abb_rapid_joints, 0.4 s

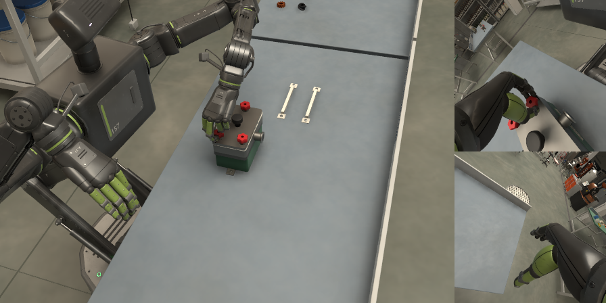R joints 138 69 -83 102 -83 106 -146, 377 -356 356, 0 0 -100, 100 0 0, 96, tips 15 -12 123, 21 106 124, 4 106 125, -13 107 122, -28 104 102. L joints 110 49 -95 118 123 -61 -32, 352 82 137, 1 2 -100, 10 99 2, 21, tips 16 -28 124, 23 -63 125, 5 -66 125, -10 -42 56, -22 -42 51. Torso joints 282. Base. Camera 915 -760 1092, -38 59 -72, 88 48 -7
T_ROB_R: MoveAbsJ [137.9,69.3,-83.4,101.6,-82.6,105.6,-146.4], vmax, fine, tool0;
T_ROB_R: g_MoveTo 96.0;
T_ROB_R: Set_thumb [15.0,-12.0,123.1];
T_ROB_R: Set_index [21.1,105.6,124.2];
T_ROB_R: Set_middle [4.0,106.3,125.3];
T_ROB_R: Set_ring [-12.5,106.7,121.6];
T_ROB_R: Set_little [-28.1,104.4,102.2];
T_ROB_L: MoveAbsJ [109.6,49.3,-94.8,117.8,123.3,-61.2,-31.6], vmax, fine, tool0;
T_ROB_L: g_MoveTo 21.0;
T_ROB_L: Set_thumb [16.0,-28.0,124.0];
T_ROB_L: Set_index [23.5,-62.5,125.1];
T_ROB_L: Set_middle [5.3,-65.5,125.0];
T_ROB_L: Set_ring [-10.4,-42.3,56.0];
T_ROB_L: Set_little [-21.9,-41.7,50.9];
Set_torso [282.5];
Set_base [0.0,0.0,0.0];

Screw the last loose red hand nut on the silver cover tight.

T_ROB_R: MoveAbsJ [137.7,69.5,-83.5,101.8,-82.7,105.4,-146.4], vmax, fine, tool0;
T_ROB_R: Set_thumb [14.9,-12.0,123.1];
T_ROB_L: MoveAbsJ [101.3,34.5,-88.2,98.7,136.4,-89.9,-78.4], vmax, fine, tool0;
T_ROB_L: g_MoveTo 5.9;
T_ROB_L: Set_thumb [15.2,-59.4,110.9];
T_ROB_L: Set_index [21.1,-46.1,119.2];
T_ROB_L: Set_middle [5.3,-49.7,118.6];
T_ROB_L: Set_ring [-10.1,-42.2,56.0];
T_ROB_L: Set_little [-21.5,-41.7,50.8];
Set_torso [284.1];
Set_base [0.2,-0.1,0.0];
